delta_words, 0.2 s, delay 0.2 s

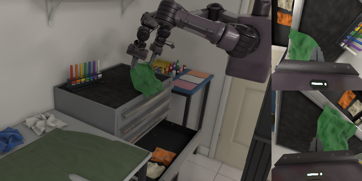R 129 446 1538, -28 96 6, 9 9 -99, 2. L 13 426 1363, -20 95 22, -93 -26 25, 2. Base. Camera 1545, 3 39 92, 100 -7 0

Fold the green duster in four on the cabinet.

R left 11 down 23 away 8 tipright 1 close 2 L left 12 down 24 away 7 tipaway 1 close 2 B500500500
